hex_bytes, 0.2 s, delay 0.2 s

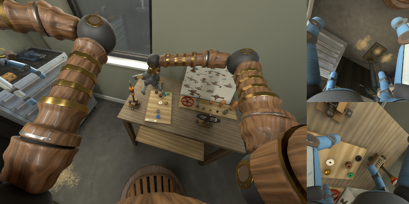R -37 622 642, -14 96 23, 50 -13 86, 106, tips 0 -69 179, 146 0 158, 0 56 179, -146 0 157. L -576 331 318, -2 100 5, 88 4 -47, 195, tips 0 110 179, 110 0 179, 0 -110 179, -110 0 179. Camera 758, 0 79 62, 100 0 0

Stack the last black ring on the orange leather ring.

7938CB9008627318E6A678008718018008008008007B17918008008007FF800800800800800000800800800800800800800800800800800800
